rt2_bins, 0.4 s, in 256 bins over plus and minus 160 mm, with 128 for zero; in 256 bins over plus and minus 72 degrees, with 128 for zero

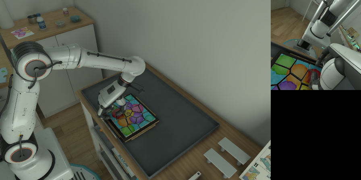R 461 -10 24, -1 0 -100, -98 22 1, 13, tips 25 42 155, 25 89 157, 9 64 89, -15 61 79, -31 59 72. Base. Camera 194 -623 807, 41 61 -68, 82 -58 -3

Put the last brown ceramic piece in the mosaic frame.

0 128 128 127 128 128 128 222 128 123 129 128 133 129 128 128 128 128 128 128 128 128 128 128 128 128
